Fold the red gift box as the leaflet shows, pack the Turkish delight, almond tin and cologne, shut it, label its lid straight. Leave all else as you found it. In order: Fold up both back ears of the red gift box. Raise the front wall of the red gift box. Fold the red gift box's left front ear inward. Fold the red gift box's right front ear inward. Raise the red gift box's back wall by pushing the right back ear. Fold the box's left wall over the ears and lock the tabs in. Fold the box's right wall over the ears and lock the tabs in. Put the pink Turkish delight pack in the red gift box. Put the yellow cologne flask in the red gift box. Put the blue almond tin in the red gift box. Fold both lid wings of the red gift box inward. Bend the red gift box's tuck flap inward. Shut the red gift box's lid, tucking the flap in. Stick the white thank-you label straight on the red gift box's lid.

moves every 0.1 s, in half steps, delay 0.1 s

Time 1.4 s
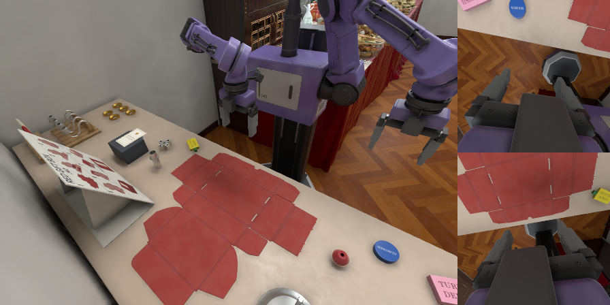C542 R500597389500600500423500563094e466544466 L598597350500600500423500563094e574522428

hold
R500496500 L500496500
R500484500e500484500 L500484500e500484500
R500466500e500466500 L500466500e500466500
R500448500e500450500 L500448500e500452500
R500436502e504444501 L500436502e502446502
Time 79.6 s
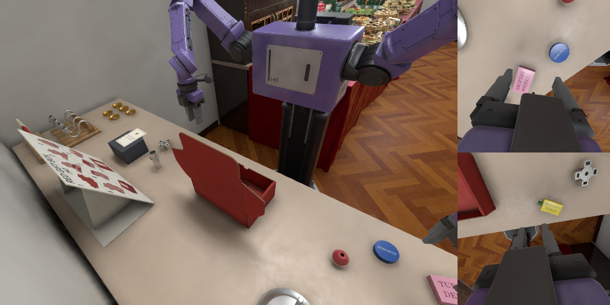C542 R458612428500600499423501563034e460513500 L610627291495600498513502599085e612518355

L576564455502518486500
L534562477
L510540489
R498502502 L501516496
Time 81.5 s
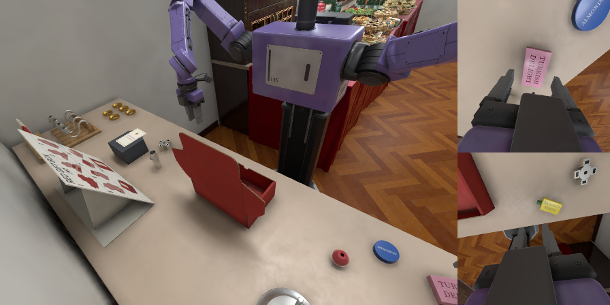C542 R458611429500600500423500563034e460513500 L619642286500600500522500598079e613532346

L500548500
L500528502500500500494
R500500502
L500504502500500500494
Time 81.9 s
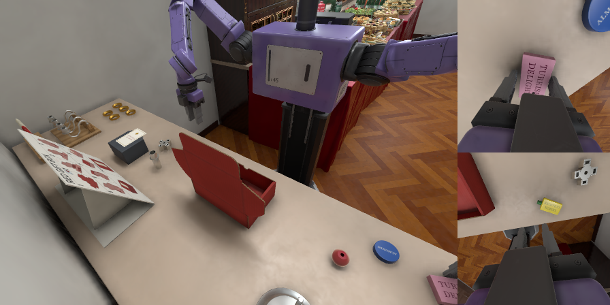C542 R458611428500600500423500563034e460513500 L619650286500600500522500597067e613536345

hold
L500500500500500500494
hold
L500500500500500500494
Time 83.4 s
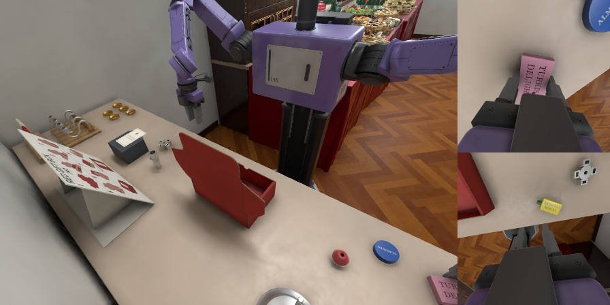C542 R458611428500600500423500563034e460513500 L619650286500600500522499598055e620535346

L460400524500490500500e488422541
L427402543500480500500e459410546
L393428567500470500500e430416546
L368458581500464500500
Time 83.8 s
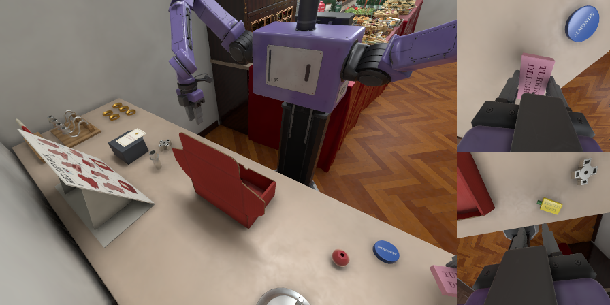C542 R458611429500600500423500563034e460513500 L611634290500600499515501599055e615521353

L357478587502462500500
L355486591502460500500
L355486591502460500500
L352486593502460500500
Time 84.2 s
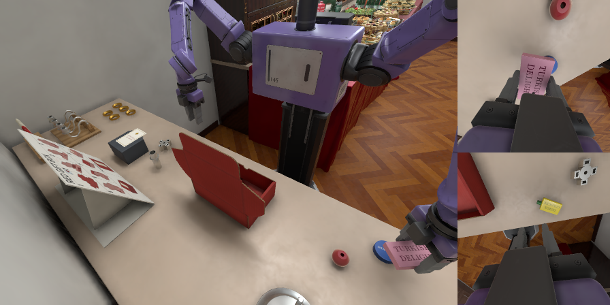C542 R458611429500600500423500563034e460513500 L587630305501600500493500600055e598512361

L353486591500460502500
L353486591500460502500
L353486591500460502500
L353488591502460500500
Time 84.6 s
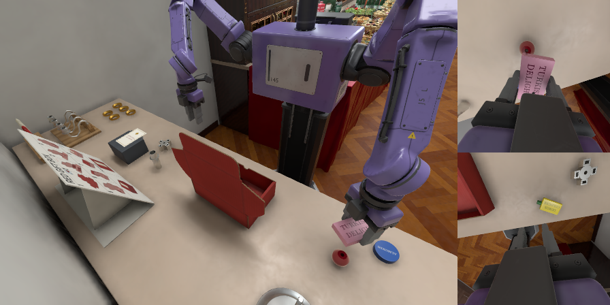C542 R458611429500600500423500563034e460513500 L562627320500600499469501595055e581508372

L352488593502460500500
L352488593502460502500
L352488593502462502500e441510558
L350488593502462502500e456514536
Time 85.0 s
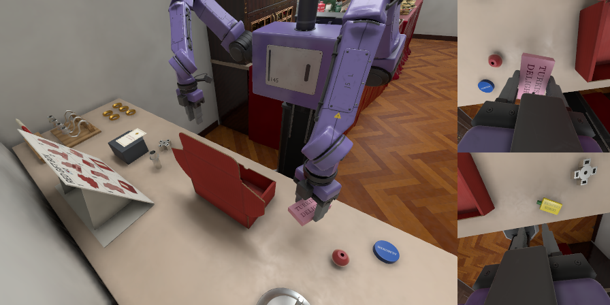C542 R458611429500600500423500563034e460513500 L537625335501600499448501585055e567509385

L350488593502460502500e465518519
L357504587502462500500e463528502
L373536578500466502500e456548483
L400578562500474502500e453568461
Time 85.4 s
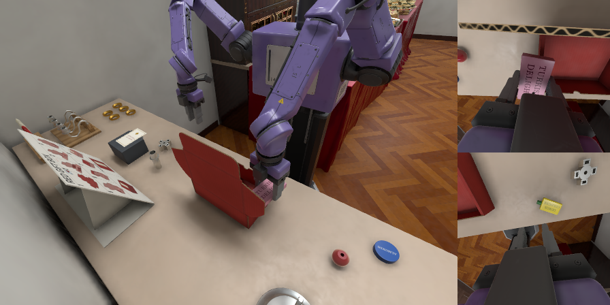C542 R458611429500600500423500563034e460513500 L512624350501600499430501571055e560514386

L440616537500484502500e459582439
L473626516502492502500e465584440
L493612505e473574453
L500578502e482554471
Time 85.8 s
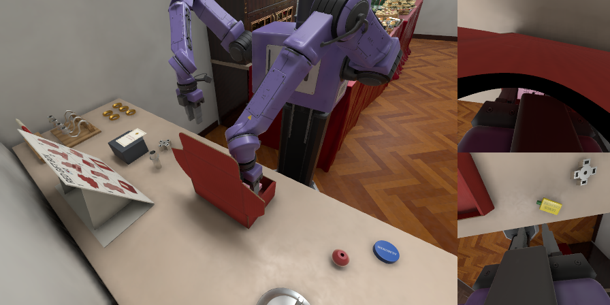C542 R458611429500600500423500563034e460513500 L502642356501600500423501564055e554527377

L500542502
hold
L500504502
hold
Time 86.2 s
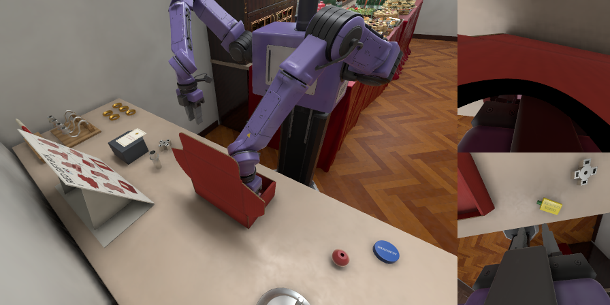C542 R458611429500600500423500563034e460513501 L502650356500600500423500564055e552531375

hold
L500500500500500500510
L500500500500500500509
hold
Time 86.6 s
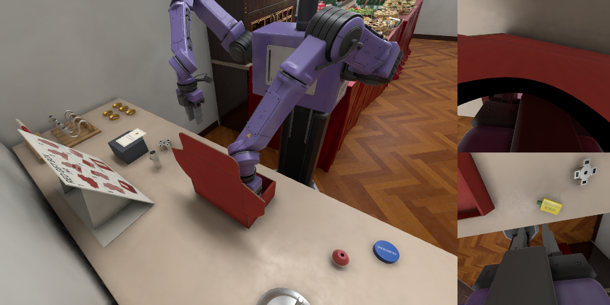C542 R458611429500600500423500563034e460513500 L502650356500600500423500564065e552531376

hold
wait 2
R488514510500470500540 L500460500
R474530522500438500500 L504416501
R463542533500412500500e455566544 L519374497
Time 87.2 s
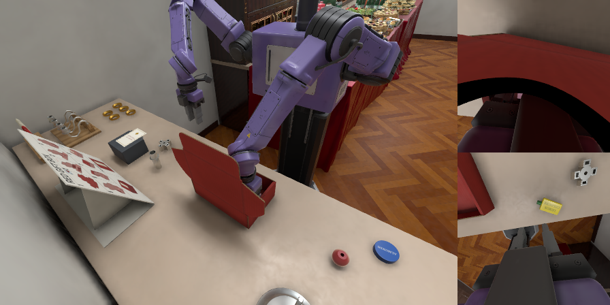C542 R457613429500600500417500556062e458516502 L502647356500600500423500564064e554527376

R460548538500404500500e456576550 L541360496
R462552537500402500500e460580549 L585378489
R465554531500402502500e467578542 L626408483
R470560526502412502500e471572532 L657436477
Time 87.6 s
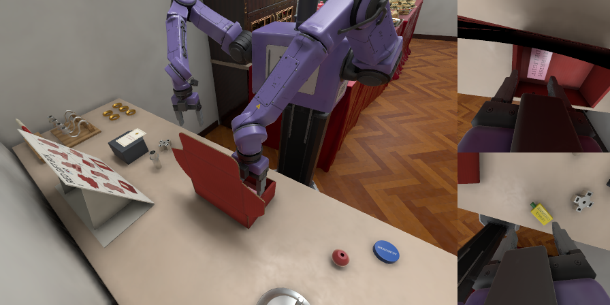C542 R450621435501600500400501503074e451529511 L510625355500600499423500564064e569510379

R474566522502428502500 L670450475
R481572515500454502500 L669456477502498498500
R490568511 L661460480502498498500
R497546504 L638468485
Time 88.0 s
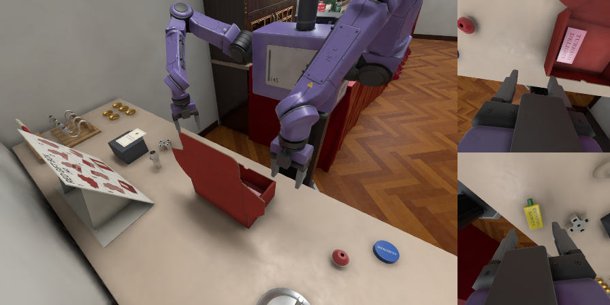C542 R446633439500600500407500464074e447539512 L539616350499600499423500564064e592499381

R500522502 L611476487
R500506500500500500500 L572486493
hold
hold
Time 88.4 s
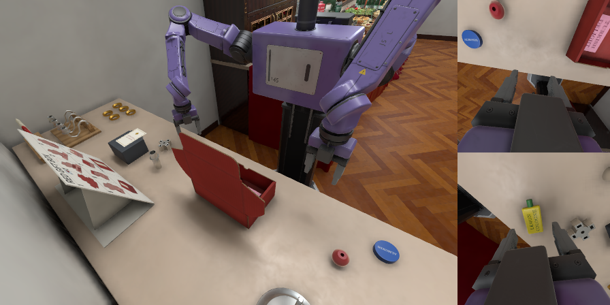C542 R446637439500600500407500463074e446539512 L556612348499600500423499563064e604497384

hold
hold
hold
hold
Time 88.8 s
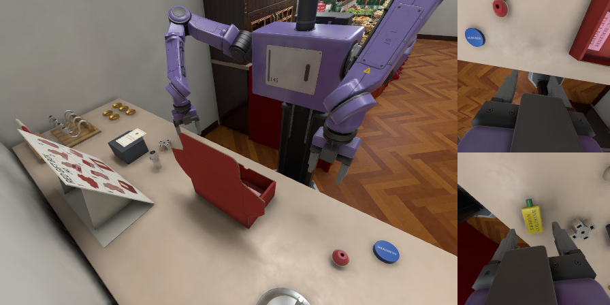C542 R445637439500600500407500463074e446539511 L557612348500600500423500563064e604497384

hold
R500498498 L502498498
hold
hold
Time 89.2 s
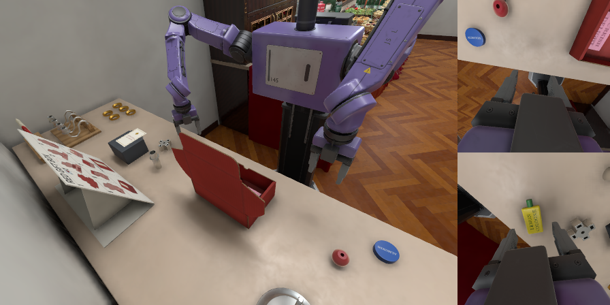C542 R445637439500600500407500463074e446539511 L557611348500600500423500563064e604497384

hold
hold
hold
R502528500500500500494
R502556500e486518476
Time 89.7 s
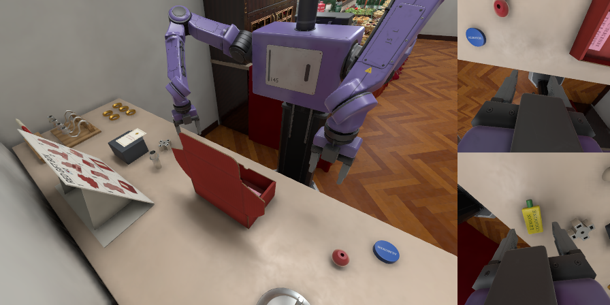C542 R446637439500600500407500463074e446539511 L557611348500600500423500563064e604497384

R502572500500500500494e481526465
R500568498e483524467
R500548500500500500494e488518472
R502528500
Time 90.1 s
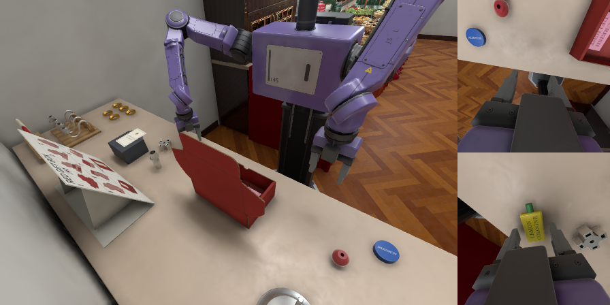C542 R446648439500600500407500463056e443543505 L557611348500600500423500563064e604497384

R500512500500500500494
hold
R500500500500500500494
hold
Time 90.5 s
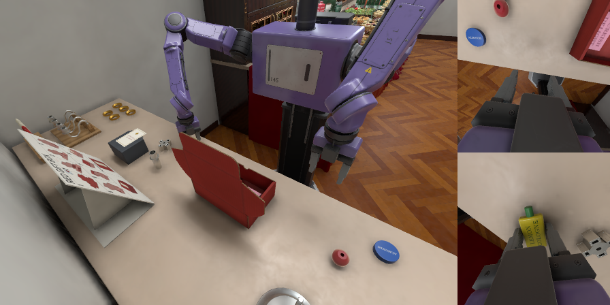C542 R446651439500600501407500463044e443543504 L557611348500600500423500563064e604497384

R500500500500500500494
hold
R500500500500500500494
hold
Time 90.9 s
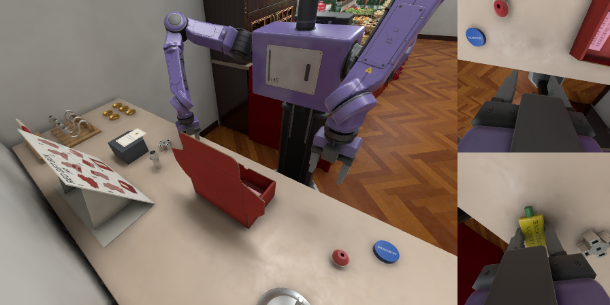C542 R446651439500600501407500463043e443543504 L557611348500600500423500563064e604497384

hold
R500472500
R503440496
R514406476500510500500e518460515
R528394450500524500500e517444482
R544410414500542502500
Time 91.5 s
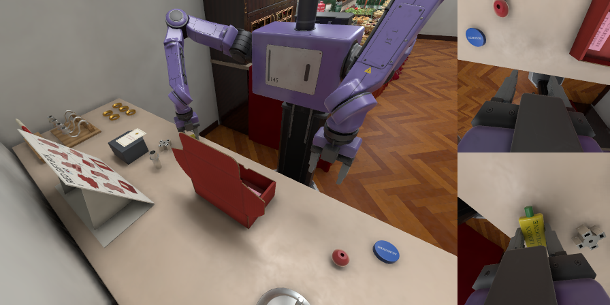C542 R447640437500600500406500466043e445538506 L557611348500600500423500563064e604497384

R558438383500558500500
R571462363500566500500
R577472354498570500500e539448338
R579474352498570500500e548464345
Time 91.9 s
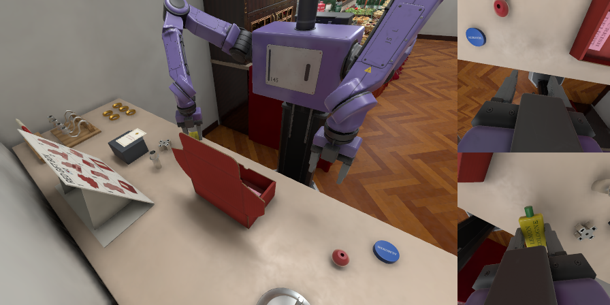C542 R457629418499600501400499498043e450525481 L557611348500600500423500563064e604497384

R579474354498570500500e558478355
R579474354496570499500e567484363
R577484356496570499500e574496370
R568518371496562499500e567518379
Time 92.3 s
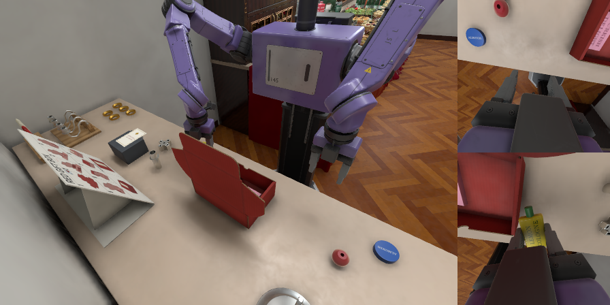C542 R470625393499600501408499539043e461521457 L557611348500600500423500563064e604497384

R556560395498550500500
R534602434498532500500
R515622468
R502612490
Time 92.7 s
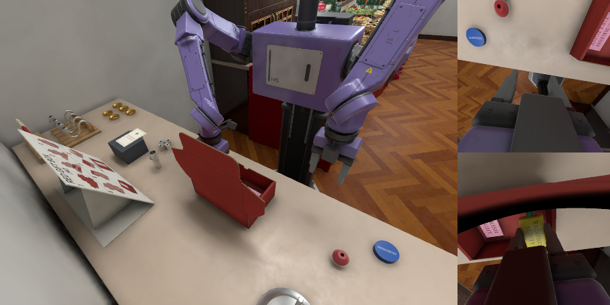C542 R479635376499600501422499563043e469530440 L557611348500600500423500563064e604497384

R498588500e496554471
R498552502
hold
R498506500
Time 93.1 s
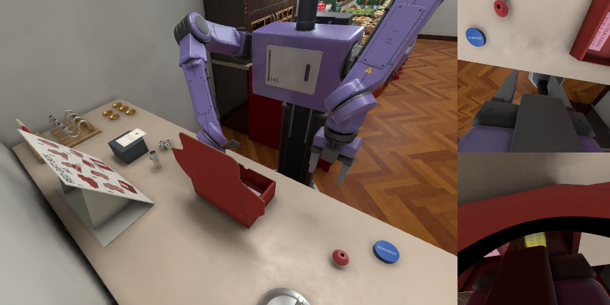C542 R479649376500600501423499564043e469537436 L557611348500600500423500563064e604497384

hold
hold
hold
R500500500500500500510
R500500500500500500509
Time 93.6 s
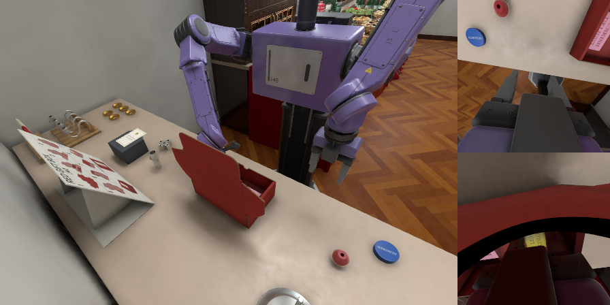C542 R479650376499600500423499564043e469537436 L557611348500600500423500563064e604497384

hold
hold
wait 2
R500458500 L522510477500514500522
R497416504 L548520451500530500500e543520456
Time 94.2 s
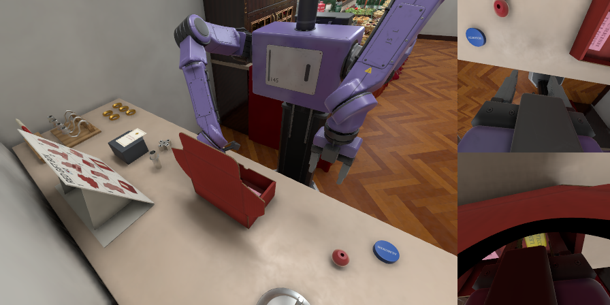C542 R479649376500600500423499564052e469536436 L558612347500600500424500565084e605497383

R493372517 L579532417500550500500
R485360542e485412583 L601540394500564500500
R469376584e473414611 L615546380500574500500
R451408622e463426636 L620550377500578500500
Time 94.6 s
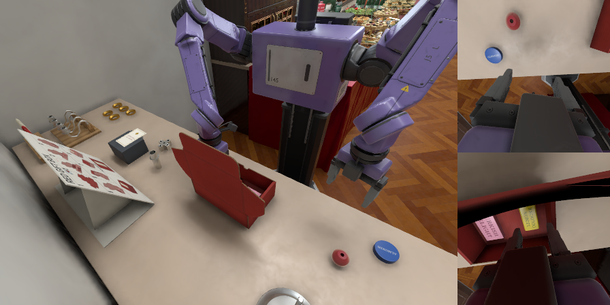C542 R476627382499600500423499564052e467522449 L573618331499600501450499587086e618505371

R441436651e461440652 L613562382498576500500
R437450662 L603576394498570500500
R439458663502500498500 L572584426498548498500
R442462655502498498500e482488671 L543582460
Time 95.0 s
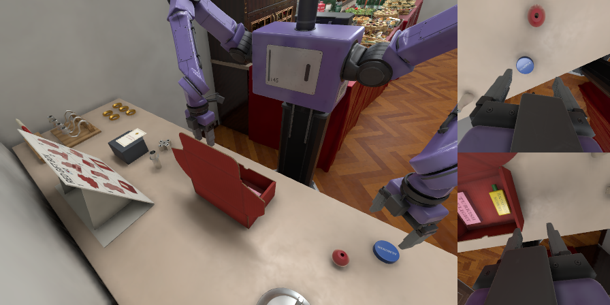C542 R466616408499600499423500564052e461513476 L590630313499600502488498599086e633520360

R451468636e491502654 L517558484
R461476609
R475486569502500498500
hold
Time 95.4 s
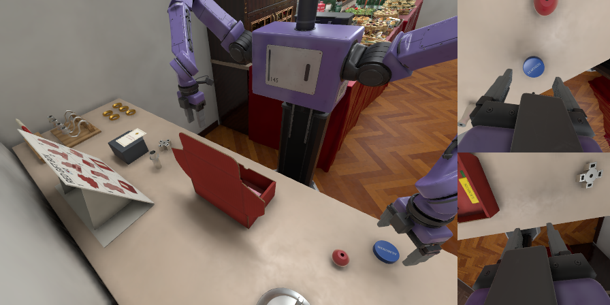C542 R458611428500600499422501563052e460513500 L592637311500600501492499600086e632524356

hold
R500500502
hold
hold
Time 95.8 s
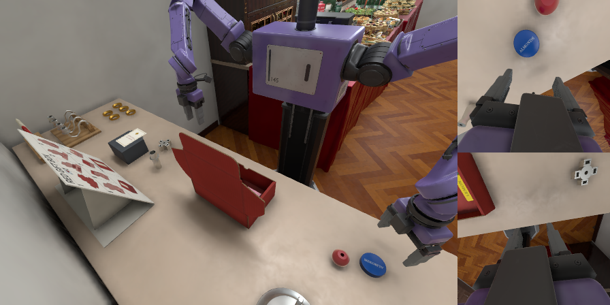C542 R458611429500600500423501563052e460513501 L593637311500600501492499600086e632524356

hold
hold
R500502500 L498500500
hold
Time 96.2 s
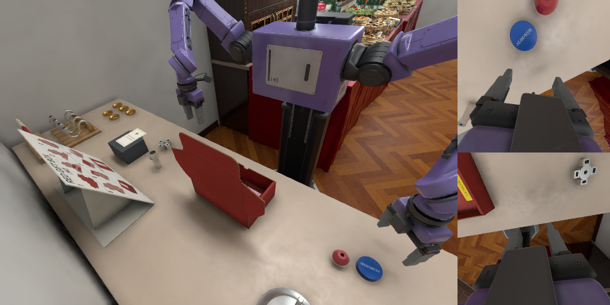C542 R458611429500600500423500563052e460513501 L592637311500600501492499600086e632524356

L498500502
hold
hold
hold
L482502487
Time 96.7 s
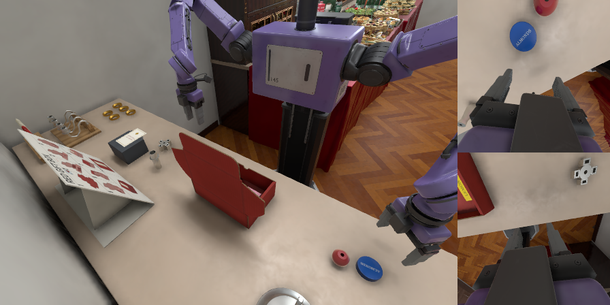C542 R458612429500600500423500563052e460513501 L592637311500600501492499600086e632524356

L460506474
L437510460498500502500
L426512454
R500500500 L432510457
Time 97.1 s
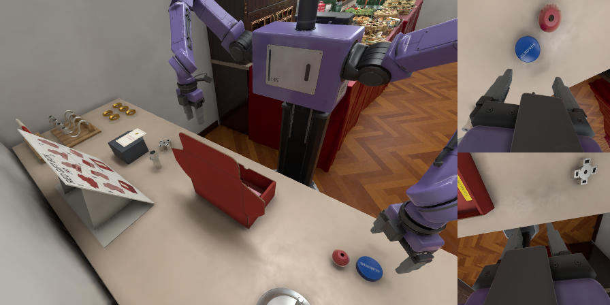C542 R458612429500600500423500563052e460513501 L583638305500600500492500600086e625527351

L446508468e461526476
L467504481
L485502492
hold
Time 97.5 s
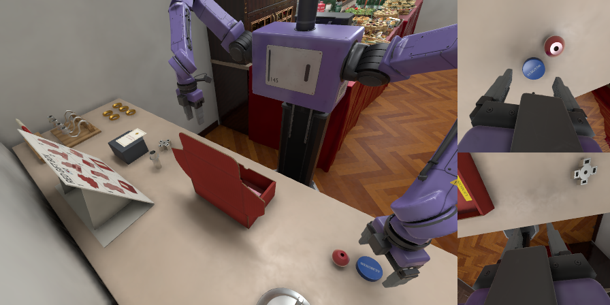C542 R458611429500600500423500563052e460514501 L576640301500600500492500600086e620530348

hold
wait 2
L500522500500500500494
L498544500
L498556500500500498495
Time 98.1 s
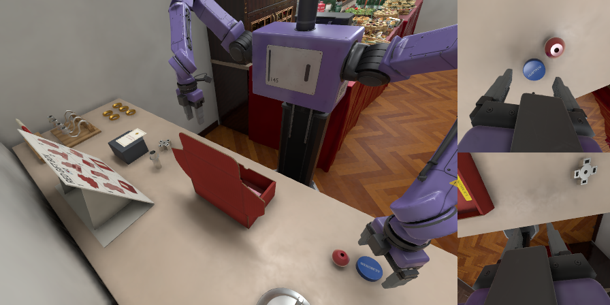C542 R458611429500600500423500563052e460514501 L576641301499600500492500600080e619532347

L496554499
L498538502500502500494
L498524502
L500510500500500500494
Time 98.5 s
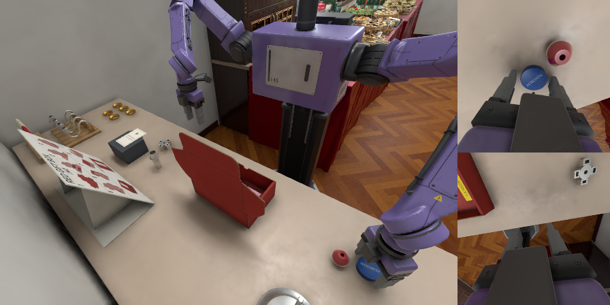C542 R458612429500600500423500563052e460514501 L576650301500600500492500600068e616536345

hold
L500500500500500500494
hold
L500500500500500500494
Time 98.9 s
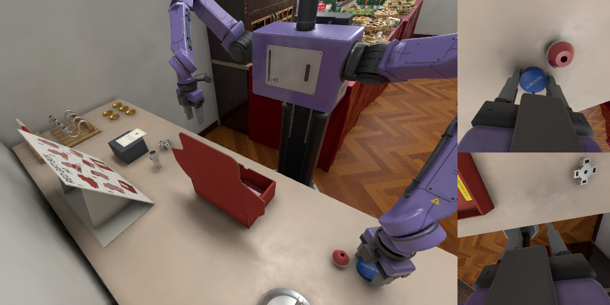C542 R458611429500600500423500563052e460514501 L576651301500600500492500600057e615536345

hold
hold
L500468500
L495436503500502500494
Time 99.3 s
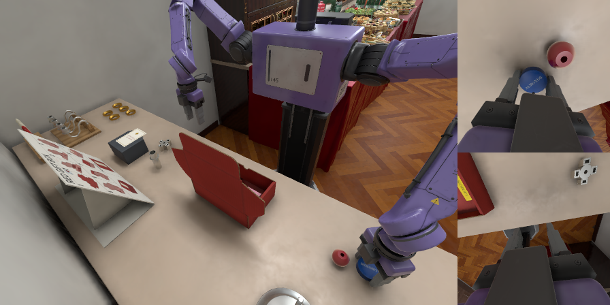C542 R458612429500600500423500563052e460514501 L576650301500600500492500600055e615536345

L475404520500506502500e520446529
L447396544500514500500e507438533
L414416572500522500500e479444529
L387446592500530498500e450454523
